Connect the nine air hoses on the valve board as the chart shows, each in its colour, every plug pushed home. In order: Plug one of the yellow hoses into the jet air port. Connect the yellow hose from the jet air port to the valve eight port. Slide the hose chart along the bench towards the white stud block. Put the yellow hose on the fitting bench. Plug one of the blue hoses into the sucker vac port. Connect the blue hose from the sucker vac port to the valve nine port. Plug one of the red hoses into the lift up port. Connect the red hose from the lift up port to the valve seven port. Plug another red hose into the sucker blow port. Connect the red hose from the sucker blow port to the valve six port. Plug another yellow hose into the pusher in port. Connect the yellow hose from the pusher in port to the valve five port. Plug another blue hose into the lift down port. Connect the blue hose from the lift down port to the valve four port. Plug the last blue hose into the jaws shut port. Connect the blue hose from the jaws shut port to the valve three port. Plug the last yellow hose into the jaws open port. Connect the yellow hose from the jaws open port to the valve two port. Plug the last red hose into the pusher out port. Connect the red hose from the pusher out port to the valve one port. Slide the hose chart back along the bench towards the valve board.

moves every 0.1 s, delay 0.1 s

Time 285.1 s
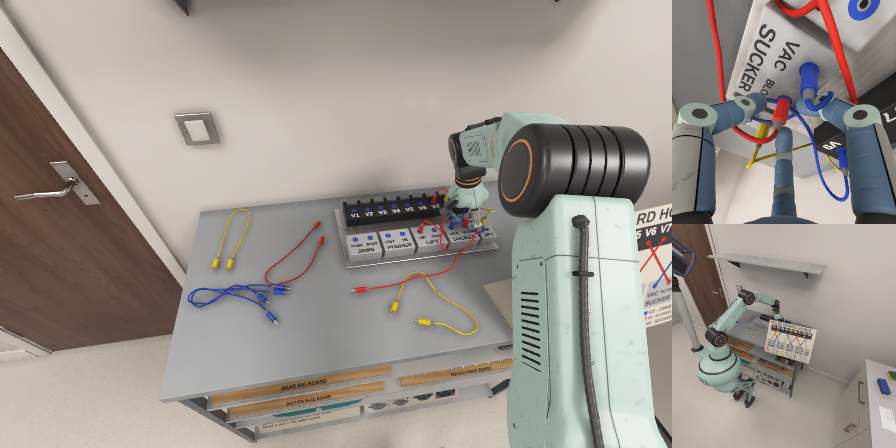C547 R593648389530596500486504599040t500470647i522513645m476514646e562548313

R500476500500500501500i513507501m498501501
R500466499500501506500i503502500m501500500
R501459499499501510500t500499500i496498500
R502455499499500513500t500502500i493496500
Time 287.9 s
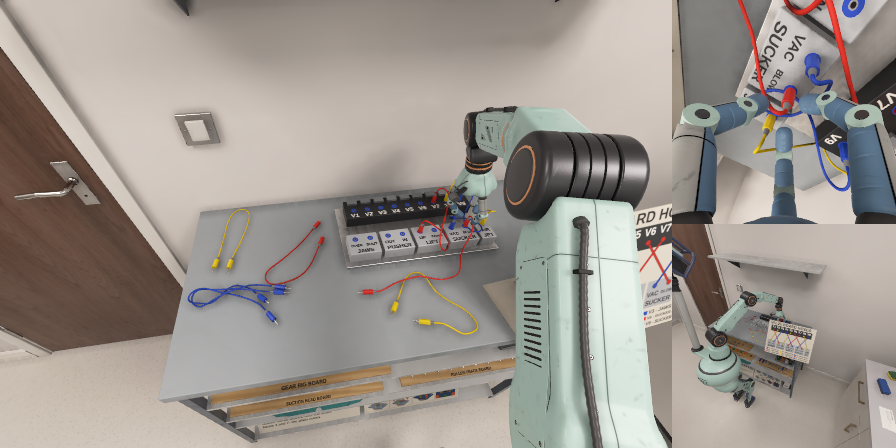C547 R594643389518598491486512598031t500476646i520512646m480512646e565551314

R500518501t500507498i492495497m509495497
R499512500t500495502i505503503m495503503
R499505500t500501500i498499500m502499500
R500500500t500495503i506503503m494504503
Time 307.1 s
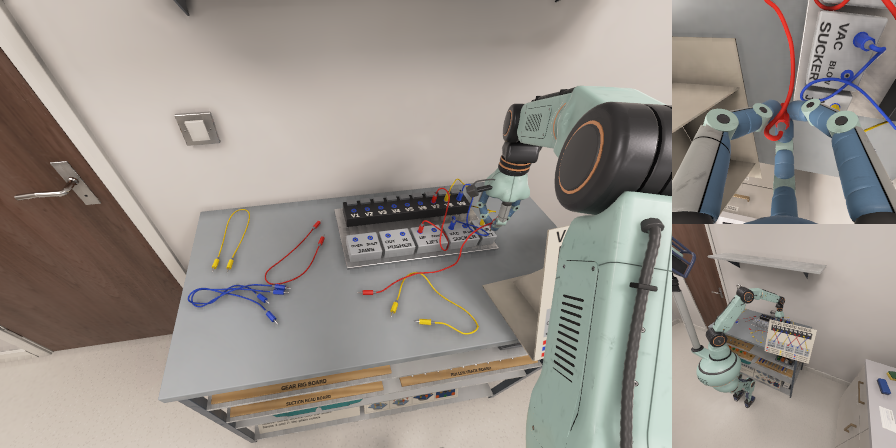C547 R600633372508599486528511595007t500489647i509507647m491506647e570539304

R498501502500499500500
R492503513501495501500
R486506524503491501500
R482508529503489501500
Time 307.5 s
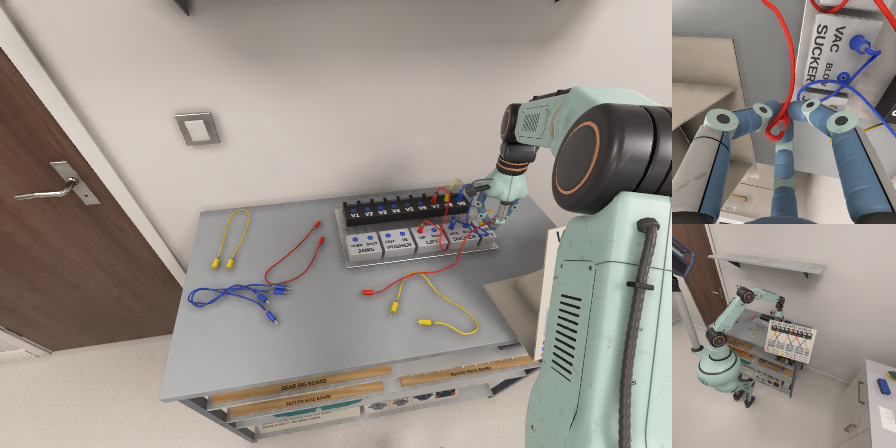C547 R599633375508599487525511596007t500489647i509507647m491506647e569540305

R482508528503489500500
R489512519502493500500
R497515510
R501517506
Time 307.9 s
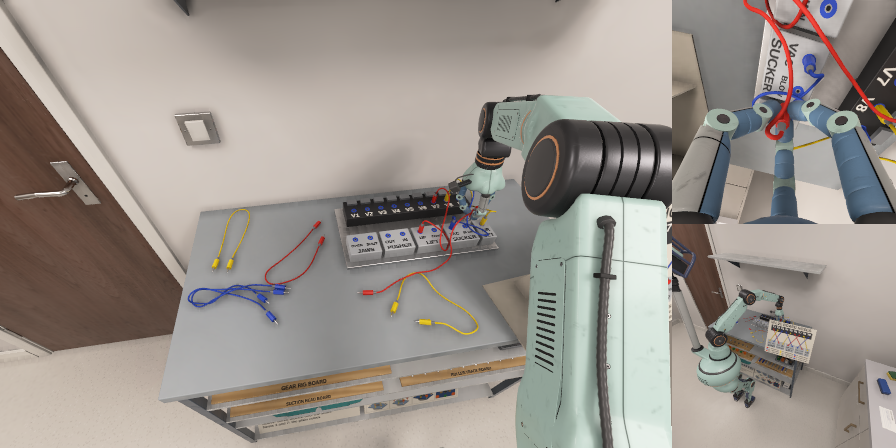C547 R592637385509599491511508599007t500489647i509507647m491506647e567546311

R500517504
R500512503501500500500
R500509502
R501507500
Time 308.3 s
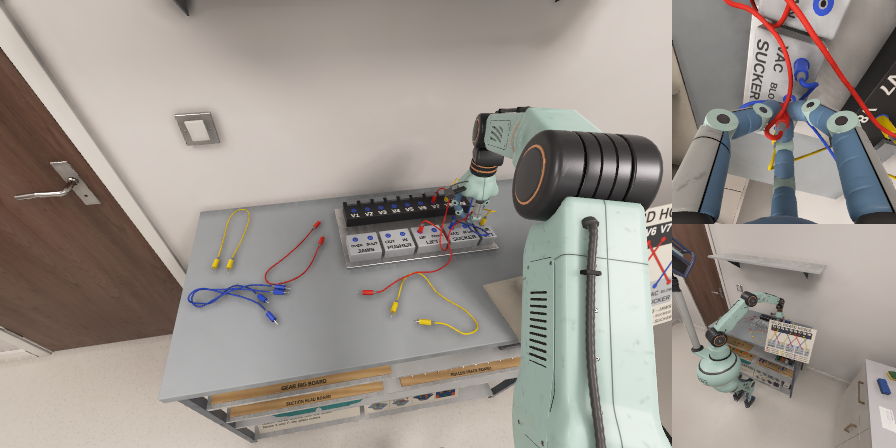C547 R593644387509599492511507599007t500489647i509507647m491506647e568550313

R501506501
R503503503
R506501504
R507500504
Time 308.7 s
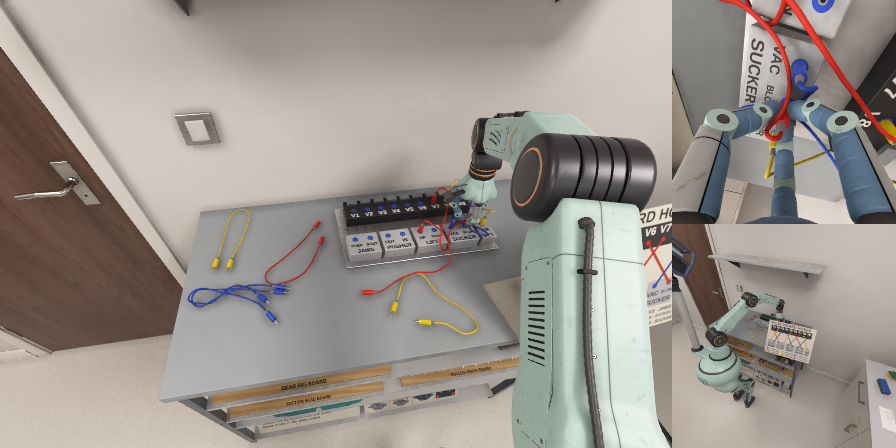C547 R593646388509599492511507599007t500489647i509507647m491506647e568552314

R507500505
R508500505
R507501505
R504500503
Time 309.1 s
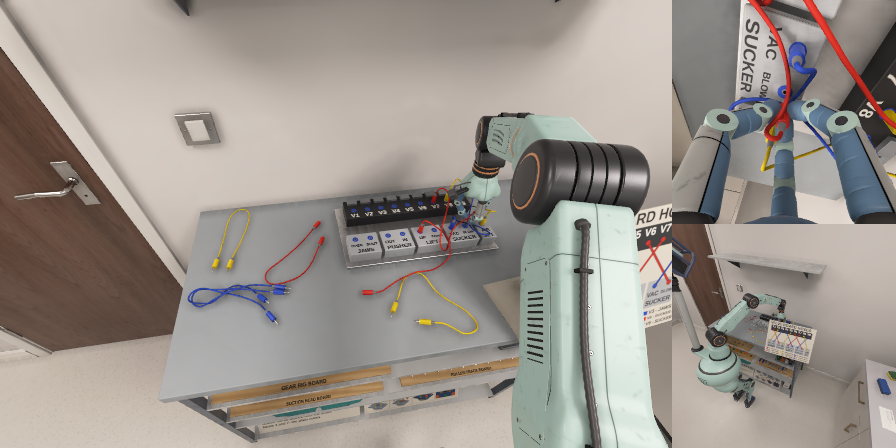C547 R596646390509599492511507599007t500489647i509507647m491506647e570555316

hold
R498500499
R495500497
R494499496
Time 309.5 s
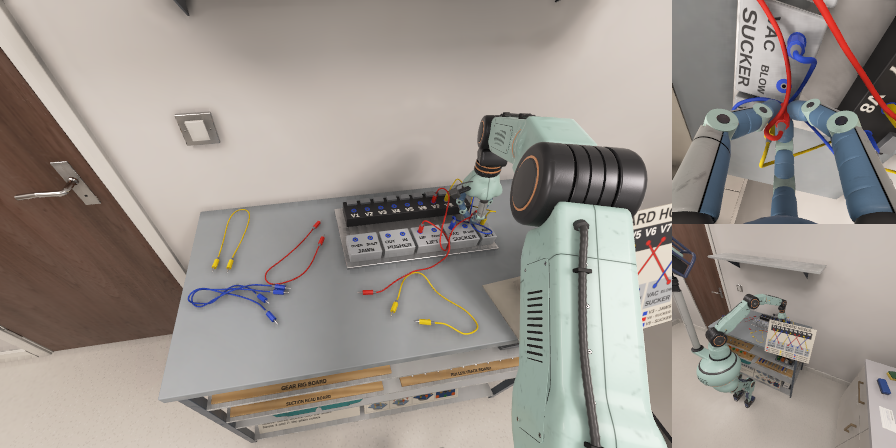C547 R597646391509599492511507599007t500489647i509507647m491506647e570556316

R494499496
R494498496
R495497497
R497497498
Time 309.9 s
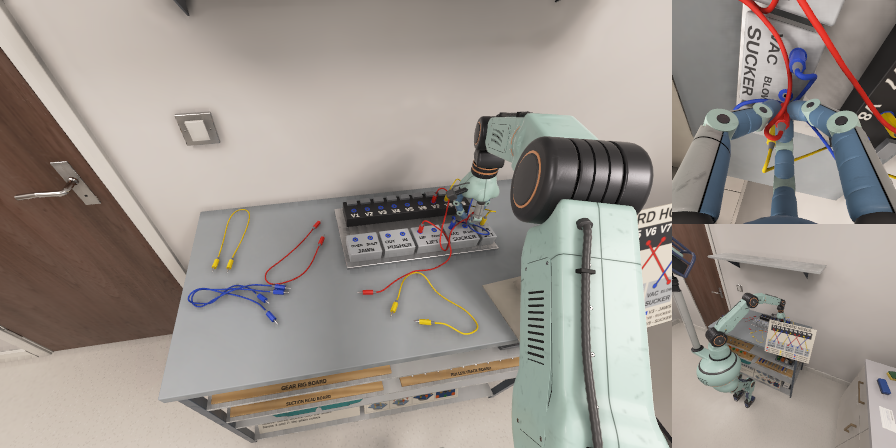C547 R594646389509599492511507599007t500489647i509507647m491506647e569553315

hold
R500500500
hold
hold
R500502500
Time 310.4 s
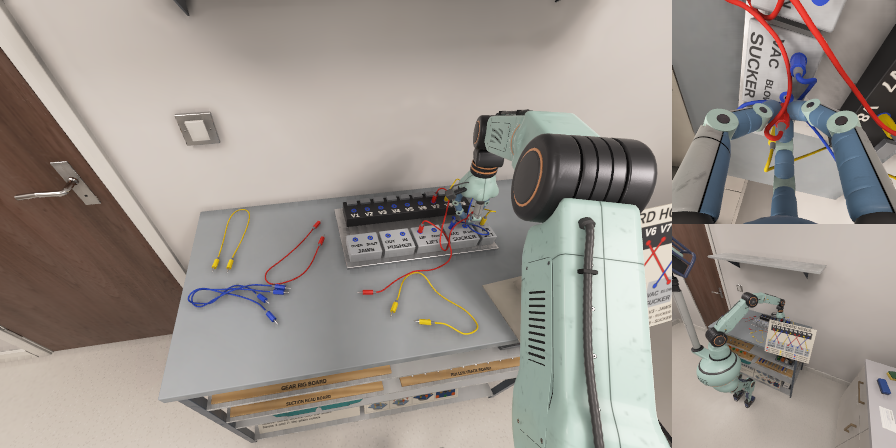C547 R594645389509599492511507599007t500489647i509507647m491506647e568552314

R500504501
R503503503
R506501505
R507500507
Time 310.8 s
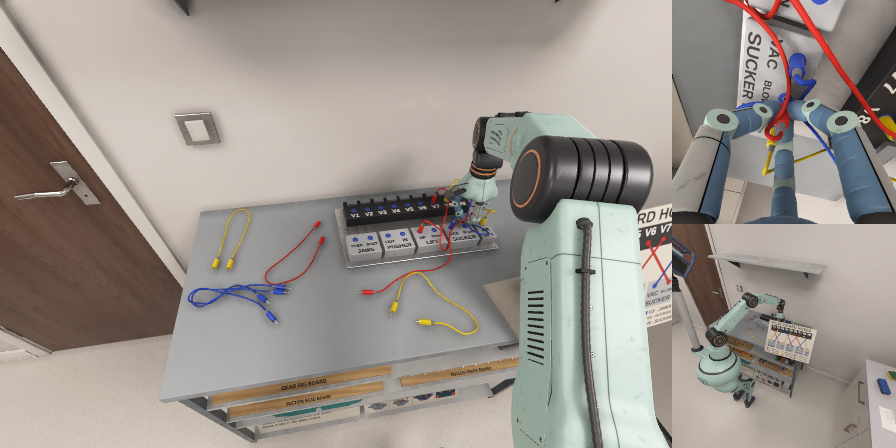C547 R594646389509599492511507599007t500489647i509507647m491506647e569553315

R507500507
R506500508
R505500510
R505500511
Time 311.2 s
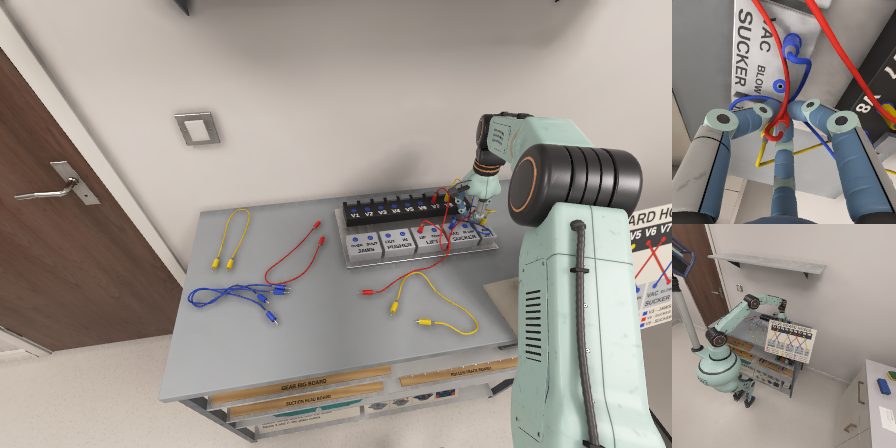C547 R597646392509599492511507599007t500489647i509507647m491506647e570557317

R505501511
R505505509500500499500
R505509507
R507507507501500500500
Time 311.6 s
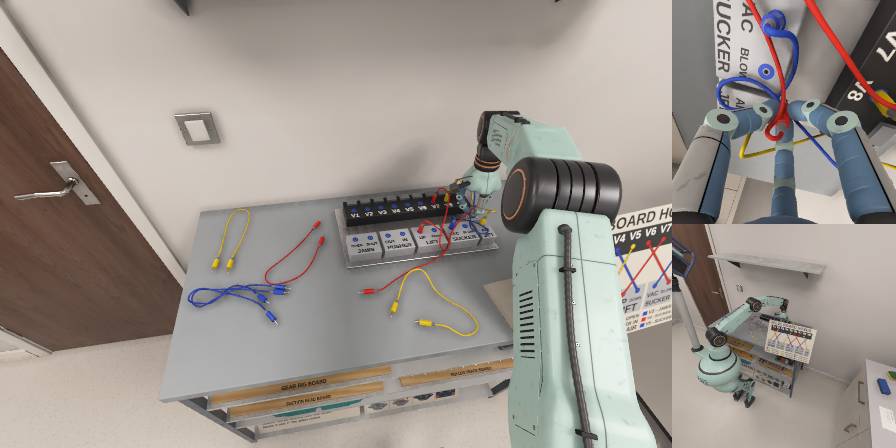C547 R599647397509599492511507599007t500489647i509507647m491506647e572564320

R510503508502500500500
R511501509502500499500
R511502508502500499500
R512501509502500499500
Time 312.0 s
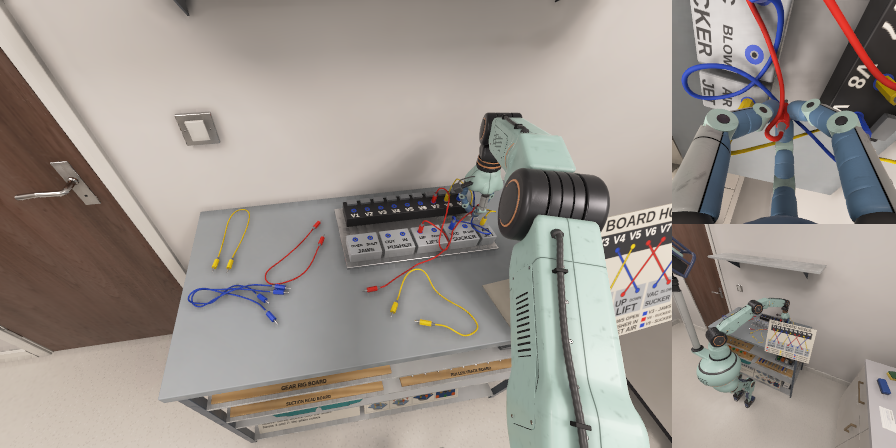C547 R603649400510599494511505599007t500489647i509507647m491506647e574570322

R512501508502500499500
R507501505
R502499502
R499492500
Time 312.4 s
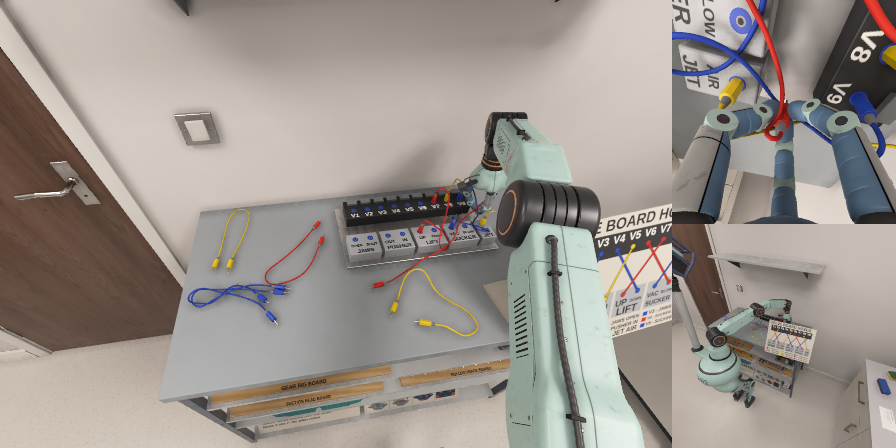C547 R607649403511599496511503599007t500489647i509507647m491506647e576576323

R498485499
R498482498499500501500
R497481497
R496479495
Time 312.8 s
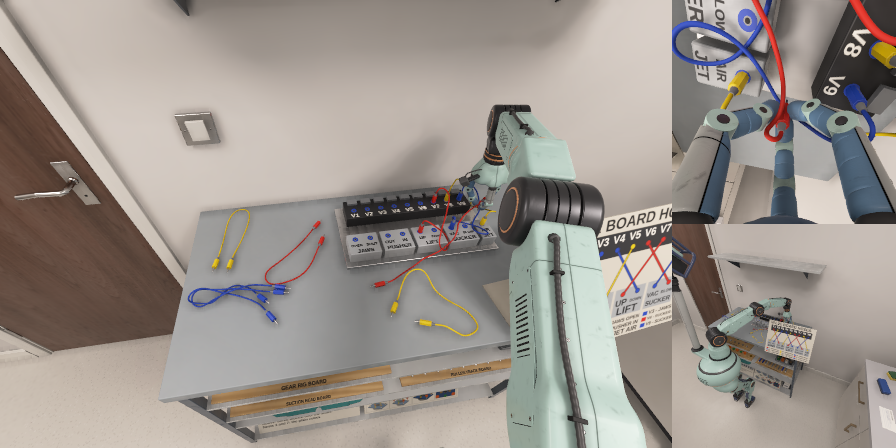C547 R607644403511599496511503599007t500489647i509507647m491506647e576574322

R494475493498500500500
R493474492497500501500
R492477491
R487486484
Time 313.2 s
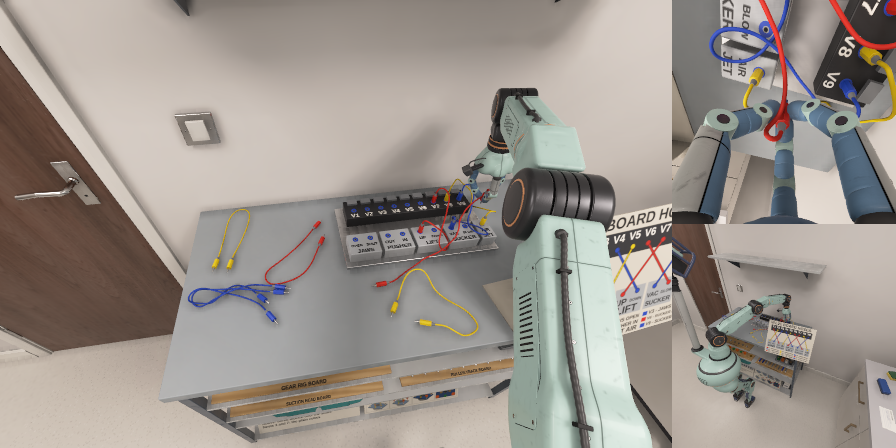C547 R605634400510599493511506599007t500489647i509507647m491506647e575568321

R481496476
R478501471
R480503473
R487502483499500500500
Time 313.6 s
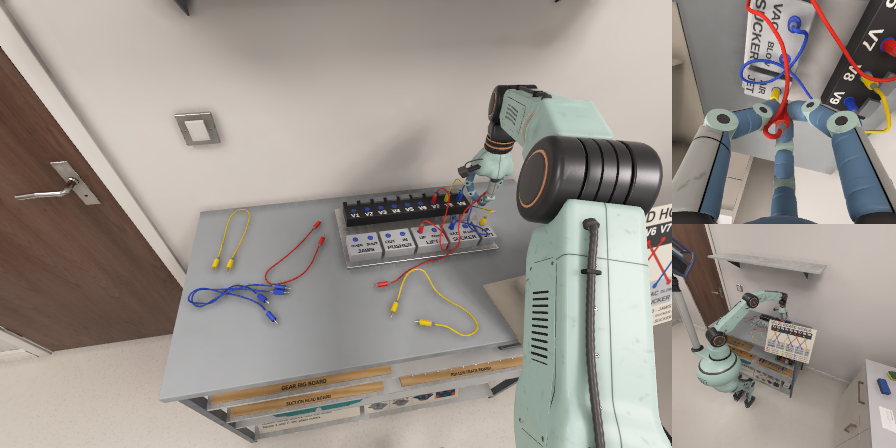C547 R597631391510599493511506599007t500489647i509507647m491506647e570550313

hold
R500500500
hold
hold
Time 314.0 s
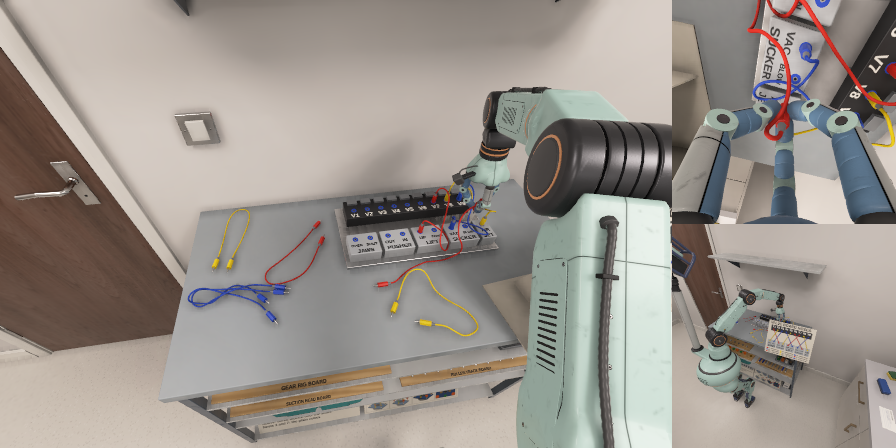C547 R594631387510599492511507599007t500489647i509507647m491506647e567545310

hold
R500509501500508500500
R499518503500515501500
R498522504500517501500
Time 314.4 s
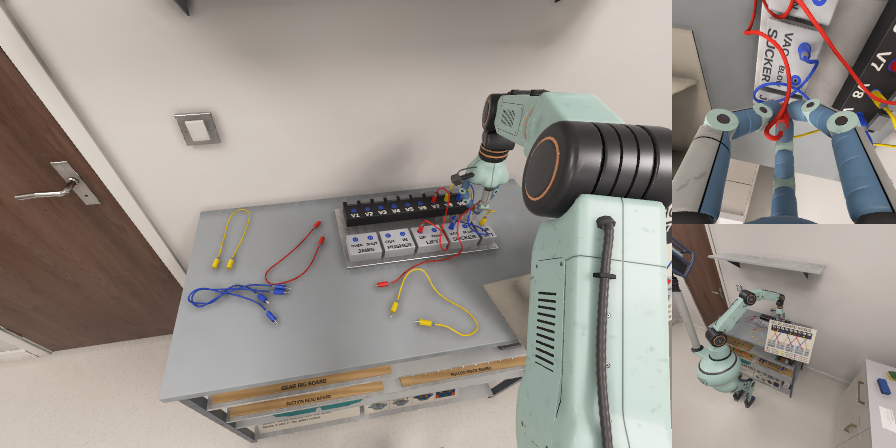C547 R594634387509599491519507598007t500489647i509507647m491506647e568546311

R498522503500516500500
R500520503500510500500
R502516503
R502510502
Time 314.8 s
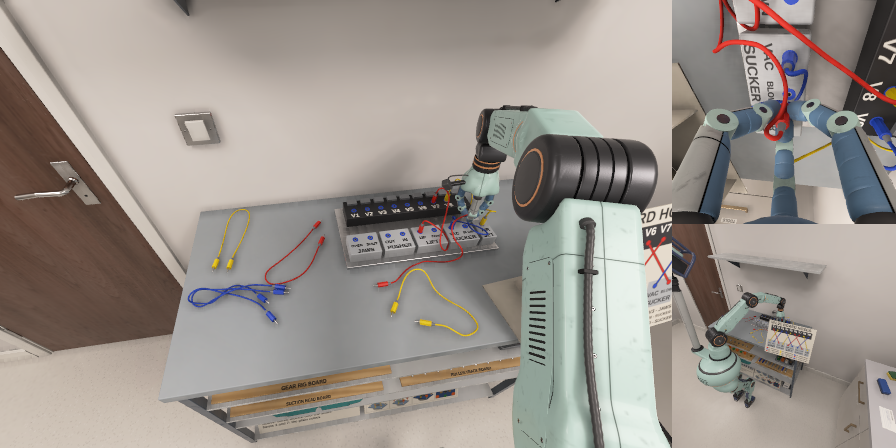C547 R593643388507599490537507593007t500489647i509507647m491506647e569552314

hold
hold
hold
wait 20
R500502500
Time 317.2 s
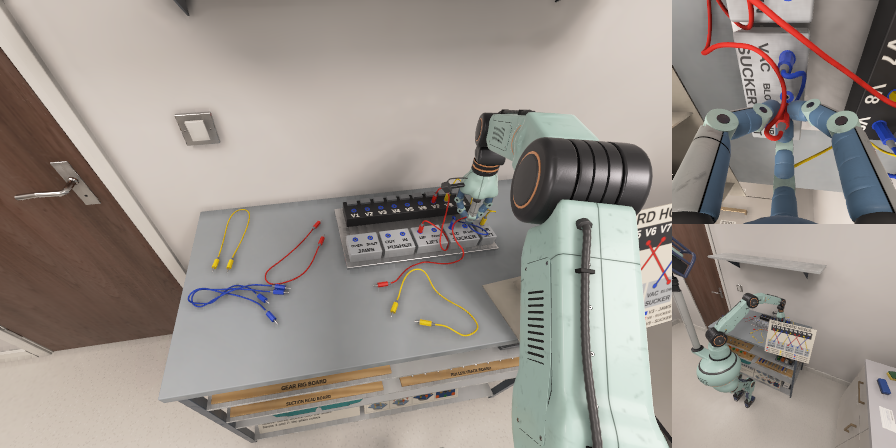C547 R594645389507599490537507593007t500489647i509507647m491506647e569554315

R501504500
R501504500
R501503500
R500504500
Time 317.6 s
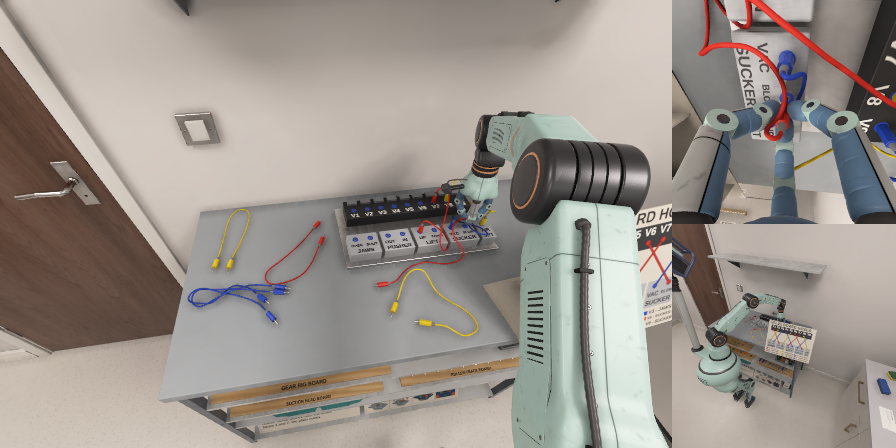C547 R594646389507599490537507593007t500489647i509507647m491506647e569554315

R500504500
R500504500
R500504500
hold
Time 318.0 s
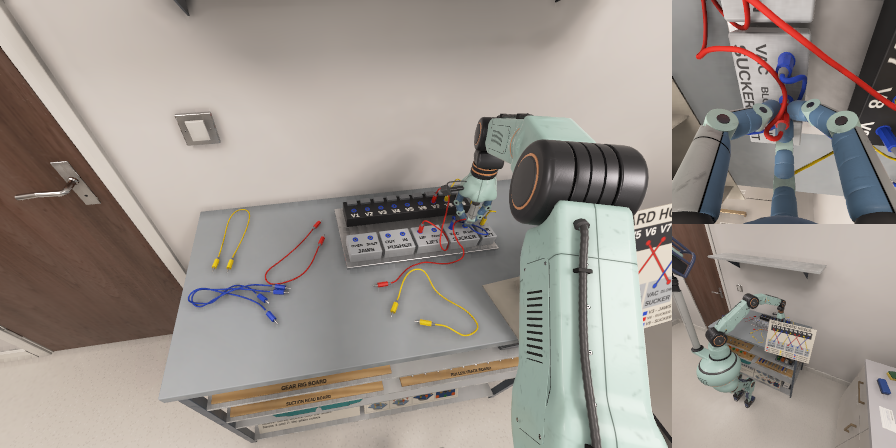C547 R594647389507599490537507593006t500489647i509507647m491506647e570555316

R500503500
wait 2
Rt500523485i472482477m528484477
hold
R500505500
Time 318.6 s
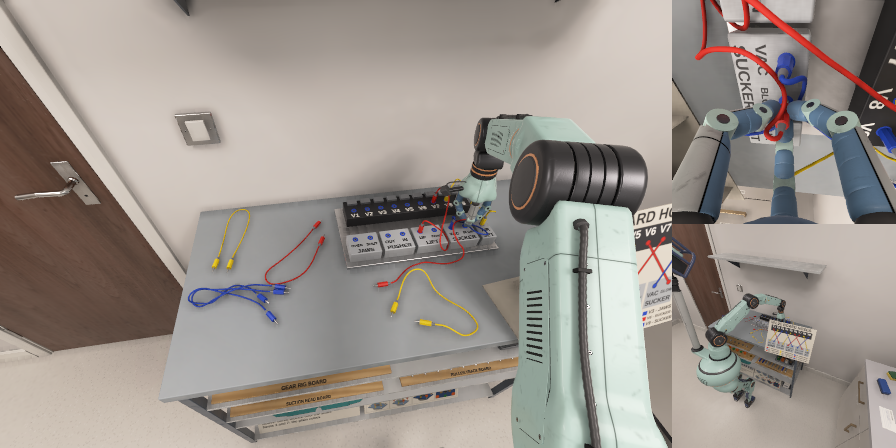C547 R594647389507599490537507593006t500489646i509507647m491506647e569555316

R500508500
R500510499
R500510500
R500512500
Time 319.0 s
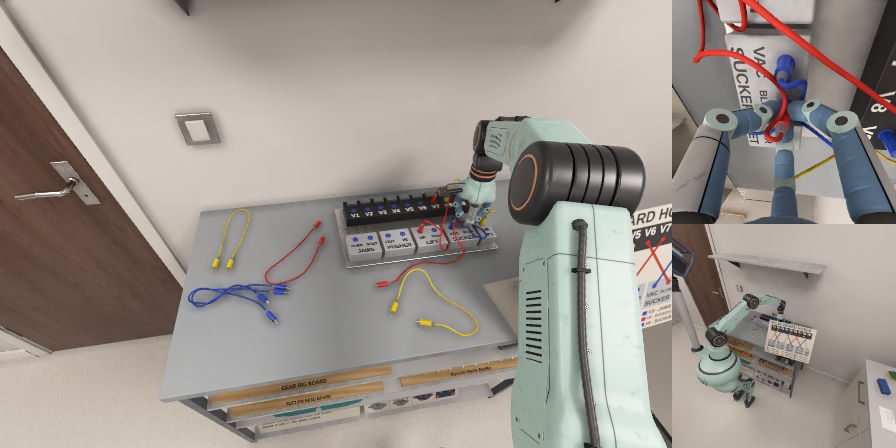C547 R594649389507599490537507593006t500489646i509507647m491506647e570555316

R500514500501500501500
R501513499505500504500
R501510498509500507500
R501507498
